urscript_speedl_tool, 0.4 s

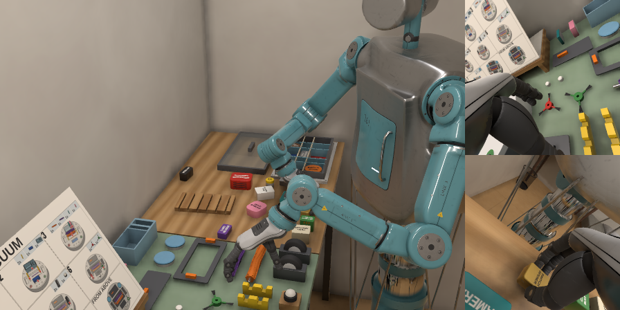R 200 865 1422, 0 100 0, 93 0 -36, 25, tips 16 27 124, 23 67 125, 7 66 126. L 26 762 992, 0 100 0, 98 0 21, 96, tips 15 12 123, 21 -106 124, 4 -106 125. Base. Camera 1668, -1 43 90, 100 3 0

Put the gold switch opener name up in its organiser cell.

speedl(in_tool([0.029, -0.011, -0.101, 0.00, 0.00, 0.17]), a=5) # right
rq_move(229) # right
set_thumb([0.000, 0.000, 0.000]) # right
set_index([0.000, 0.000, 0.000]) # right
set_middle([0.000, 0.000, 0.000]) # right
speedl(in_tool([0.000, 0.000, 0.000, 0.00, 0.00, 0.00]), a=5) # left
rq_move(0) # left
set_thumb([0.000, 0.000, 0.000]) # left
set_index([0.000, 0.000, 0.000]) # left
set_middle([0.000, 0.000, 0.000]) # left
set_base([0.000, 0.000, 0.000])
